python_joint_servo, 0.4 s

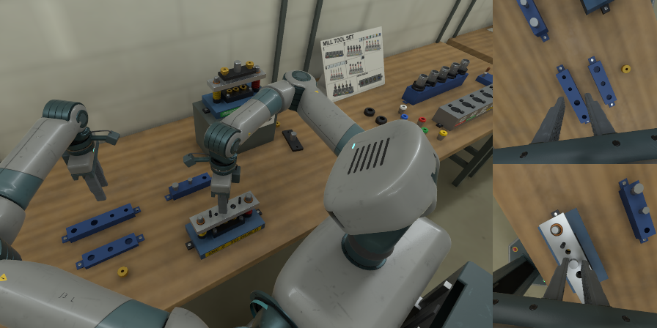R joints 93 21 -85 125 -85 94 -119, 436 -29 135, 0 0 -100, 69 -72 0, 26. L joints 100 35 -92 85 97 -94 -69, 680 219 178, 0 0 -100, -87 49 0, 41. Torso joints 693. Base. Camera 29 303 862, 48 -49 -72, -68 -73 5
right.servo_j([1.618, 0.367, -1.478, 2.181, -1.477, 1.636, -2.084])
right.gripper.move(0.026)
left.servo_j([1.738, 0.604, -1.599, 1.483, 1.698, -1.649, -1.203])
left.gripper.move(0.041)
torso.move(0.693)
base.move(0.000, 0.000, 0.000)

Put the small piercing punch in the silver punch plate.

right.servo_j([1.611, 0.387, -1.477, 1.978, -1.493, 1.657, -2.243])
right.gripper.move(0.029)
left.servo_j([1.738, 0.604, -1.600, 1.482, 1.698, -1.648, -1.204])
